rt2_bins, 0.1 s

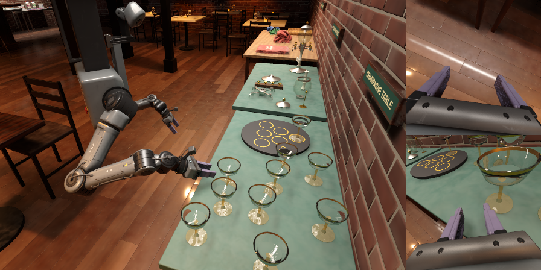R 294 -555 785, 88 -15 -45, -16 -99 0, 42. L 467 255 530, 42 -25 -87, -54 -84 -2, 94. Base. Camera -103 -1234 1450, 40 75 -53, 88 -48 -1

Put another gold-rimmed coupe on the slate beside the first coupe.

0 121 116 132 128 128 125 141 128 128 128 128 128 128 0 128 128 128
